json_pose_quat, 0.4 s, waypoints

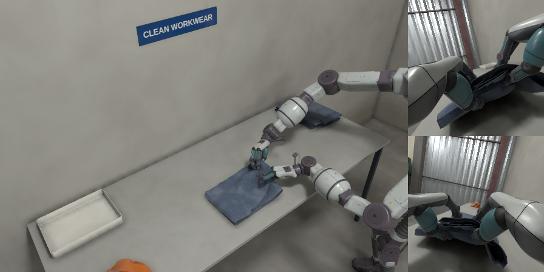R 813 -43 899, 10 68 -73, 60 54 59, 6, tips 22 37 154, 32 63 155, 6 65 155. L 774 34 867, 70 6 -71, -58 -53 -62, 41, tips 22 -24 154, 30 -84 155, 6 -87 155. Base. Camera 851 1436 2176, 14 -80 -58, -99 -14 -4
{"right": {"position": [0.813, -0.043, 0.899], "rotation": [0.072, -0.313, -0.876, -0.361], "gripper": 0.006, "thumb": [0.022, 0.037, 0.154], "index": [0.032, 0.063, 0.155], "middle": [0.006, 0.065, 0.155]}, "left": {"position": [0.774, 0.034, 0.867], "rotation": [0.206, -0.815, 0.438, -0.320], "gripper": 0.041, "thumb": [0.022, -0.024, 0.154], "index": [0.030, -0.084, 0.155], "middle": [0.006, -0.087, 0.155]}, "base": [0.000, 0.000, 0.000]}

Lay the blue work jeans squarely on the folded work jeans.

{"right": {"position": [0.813, -0.043, 0.900], "rotation": [0.072, -0.312, -0.876, -0.361], "gripper": 0.000, "thumb": [0.024, 0.067, 0.144], "index": [0.029, 0.045, 0.147], "middle": [0.007, 0.055, 0.150]}, "left": {"position": [0.770, 0.032, 0.877], "rotation": [0.200, -0.820, 0.434, -0.314], "gripper": 0.024, "thumb": [0.022, -0.033, 0.154], "index": [0.030, -0.075, 0.155], "middle": [0.006, -0.079, 0.155]}}
